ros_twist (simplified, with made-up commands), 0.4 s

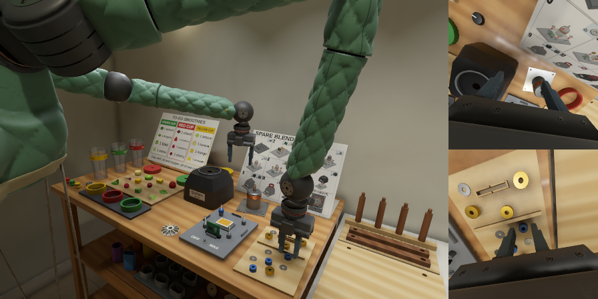R 357 -677 36, 0 0 -100, -31 -95 0, 33. L 718 -447 166, 1 0 -100, -6 -100 0, 78. Base. Camera -314 -654 524, 93 25 -28, 27 -96 3

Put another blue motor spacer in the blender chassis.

right_twist: {linear: {x: 0.001, y: -0.001, z: -0.027}, angular: {x: 0.00, y: 0.00, z: 0.00}}
right_gripper: {position: 0.033}
left_twist: {linear: {x: 0.000, y: -0.001, z: 0.000}, angular: {x: 0.00, y: 0.00, z: 0.00}}
left_gripper: {position: 0.078}
cmd_vel: {linear: {x: 0.000, y: 0.000}, angular: {z: 0.000}}
